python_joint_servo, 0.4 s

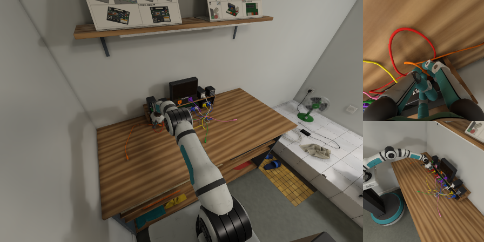R joints 1 68 54 2 35 -4, 868 -8 38, 40 1 -92, 92 4 40, 25, tips 0 28 100, 9 -5 148, 11 12 147, -11 14 146, -10 -4 149. Torso joints 683. Base. Camera 19 153 835, 67 -30 -68, -41 -91 0
arm.servo_j([0.015, 1.183, 0.935, 0.030, 0.613, -0.075])
arm.gripper.move(0.025)
arm.move_thumb(0.000, 0.028, 0.100)
arm.move_index(0.009, -0.005, 0.148)
arm.move_middle(0.011, 0.012, 0.147)
arm.move_ring(-0.011, 0.014, 0.146)
arm.move_little(-0.010, -0.004, 0.149)
torso.move(0.683)
base.move(0.000, 0.000, 0.000)

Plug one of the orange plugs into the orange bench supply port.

arm.servo_j([0.016, 1.186, 0.933, 0.037, 0.601, -0.080])
arm.gripper.move(0.026)
arm.move_index(0.003, 0.007, 0.142)
arm.move_middle(0.005, 0.018, 0.147)
arm.move_ring(-0.009, 0.014, 0.145)
arm.move_little(-0.001, 0.003, 0.144)
